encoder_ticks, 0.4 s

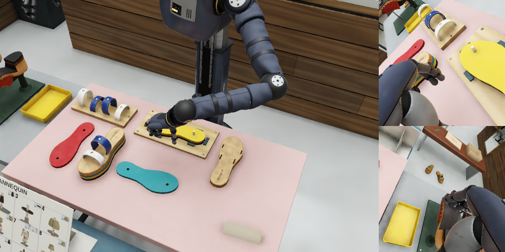R joints 3 110 11 116 95 -61 32, 469 -391 1204, 0 0 -100, 100 0 0, 96, tips 15 -12 123, 21 106 124, 4 106 125, -13 107 122, -28 104 102. L joints 49 51 -58 94 97 -67 -58, 498 200 918, 0 -1 -100, -6 100 -1, 80, tips 15 1 124, 24 -94 125, 7 -94 125, -10 -41 66, -21 -39 60. Torso joints 755. Base. Camera 1164 813 1919, -55 -41 -73, -60 80 1
2084,3294,2173,3366,3129,1349,2415,96,15,-12,123,21,106,124,4,106,125,-13,107,122,-28,104,102,2606,2630,1392,3115,3148,1281,1394,80,15,1,124,24,-94,125,7,-94,125,-10,-41,66,-21,-39,60,755,0,0,2048

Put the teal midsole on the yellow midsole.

2085,3295,2173,3366,3130,1349,2415,96,15,-12,123,21,106,124,4,106,125,-13,107,122,-28,104,102,2606,2648,1372,3161,2945,1437,1805,80,15,1,124,24,-94,125,7,-95,125,-10,-41,66,-21,-39,60,755,0,0,2048
